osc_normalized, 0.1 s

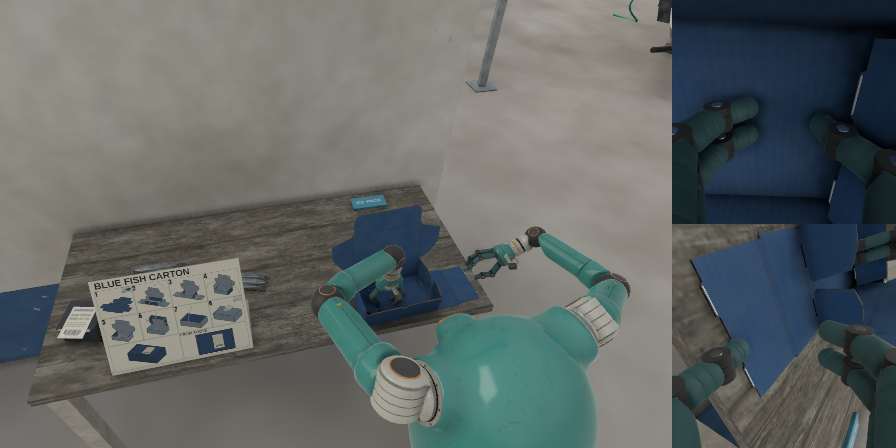R 460 -327 65, 13 82 -55, 29 50 82, 52, tips 0 -35 145, 12 33 147, -12 34 147. L 480 10 20, 2 0 -100, 10 99 0, 39, tips 0 29 146, 12 -27 146, -12 -28 147. Base. Camera -284 518 1236, 67 -28 -69, -37 -93 2

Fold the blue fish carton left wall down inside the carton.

[0.013, 0.030, 0.022, 0.041, 0.115, -0.056, 0.01, 0.000, 0.000, 0.000, 0.000, 0.000, 0.000, 0.000, 0.000, 0.000, 0.000, 0.000, 0.000, 0.000, 0.000, 0.000, 0.34, 0.000, 0.000, 0.000, 0.000, 0.000, 0.000, 0.000, 0.000, 0.000, 0.000, 0.000, 0.000]
